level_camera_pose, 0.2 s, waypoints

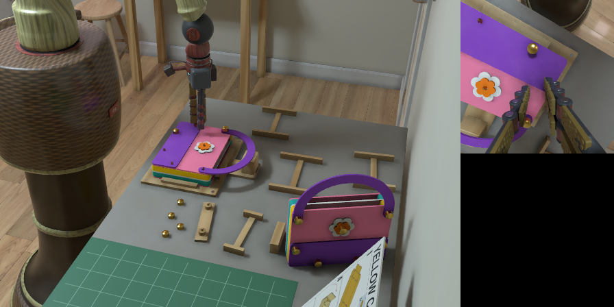R -86 882 1436, -1 100 2, -23 -2 97, 25. Base. Camera 973, 0 57 82, 100 0 0
R479721609499600502477498597025 B500500500

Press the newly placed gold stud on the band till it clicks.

R478721609499600501477499597025
